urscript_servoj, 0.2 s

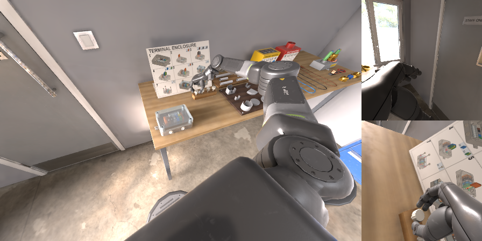R joints 87 61 -105 55 131 -49 -57, 555 -483 57, 0 0 -100, 83 56 0, 29, tips 16 26 123, 23 70 125, 6 71 124, -10 40 65, -21 39 58. L joints 77 121 -30 139 75 -72 102, 294 443 449, 74 -9 -66, -40 -86 -33, 96, tips 15 12 123, 21 -106 124, 4 -106 125, -13 -107 122, -28 -104 102. Torso joints 347. Base. Head -32 50. Camera 59 -42 553, 53 -34 -78, -54 -84 0
servoj([1.5209, 1.0560, -1.8366, 0.9560, 2.2800, -0.8590, -0.9865]) # right
rq_move(177) # right
set_thumb([0.016, 0.026, 0.123]) # right
set_index([0.023, 0.070, 0.125]) # right
set_middle([0.006, 0.071, 0.124]) # right
set_ring([-0.010, 0.040, 0.065]) # right
set_little([-0.021, 0.039, 0.058]) # right
servoj([1.3444, 2.1178, -0.5263, 2.4310, 1.3156, -1.2513, 1.7785]) # left
rq_move(0) # left
set_thumb([0.015, 0.012, 0.123]) # left
set_index([0.021, -0.106, 0.124]) # left
set_middle([0.004, -0.106, 0.125]) # left
set_ring([-0.013, -0.107, 0.122]) # left
set_little([-0.028, -0.104, 0.102]) # left
set_torso([0.347])
set_base([0.000, 0.000, 0.0000])
set_head([-0.5646, 0.8810])

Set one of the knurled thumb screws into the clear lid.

servoj([1.5217, 1.0567, -1.8368, 0.9569, 2.2791, -0.8583, -0.9857]) # right
rq_move(185) # right
set_index([0.023, 0.069, 0.125]) # right
set_middle([0.006, 0.070, 0.124]) # right
